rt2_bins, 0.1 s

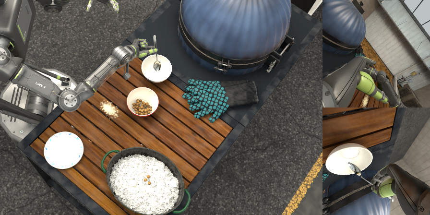R 649 41 922, 92 34 -19, -37 61 -70, 0, tips 15 38 124, 24 52 125, 7 51 124, -10 43 56, -22 42 51. L 409 90 1114, 14 -99 -3, -99 -14 5, 96, tips 15 12 123, 21 -106 124, 4 -106 125, -13 -107 122, -28 -104 102. Camera 616 -983 2546, 5 41 -91, 99 6 8

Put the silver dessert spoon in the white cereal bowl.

0 128 129 125 126 129 128 255 128 128 128 128 128 128 128 128 128 128 128 128 128 128 128 128 128 128 128 128 128 0 128 128 128 128 128 128 128 128 128 128 128 128 128 128 128
